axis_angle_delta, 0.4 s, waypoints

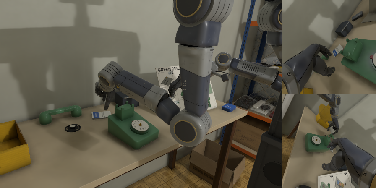R 330 -42 192, 30 20 -93, 36 88 30, 63, tips 14 7 125, 24 85 125, 6 86 126, -9 40 66, -21 39 59. L 491 246 158, 30 3 -95, -87 42 -26, 44, tips 15 -17 125, 24 -75 126, 6 -76 125, -10 -40 66, -22 -39 59. Base. Camera -219 594 489, 75 -57 -34, -59 -81 5

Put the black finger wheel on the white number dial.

right position: 0.0 0.0 0.0; gripper: 6.3; thumb: 0.0 0.0 0.0; index: 0.0 0.1 0.0; middle: 0.0 0.0 0.0; ring: 0.0 0.0 0.0; little: 0.1 0.1 0.0
left position: 11.0 9.6 -7.4; rotation: -0.16 0.79 0.60 17.9; gripper: 4.2; thumb: 0.0 -0.2 0.0; index: 0.0 0.0 -0.1; middle: 0.0 0.1 0.0; ring: -0.1 0.0 0.0; little: 0.0 0.0 0.0
base: 0.0 0.0 0.0
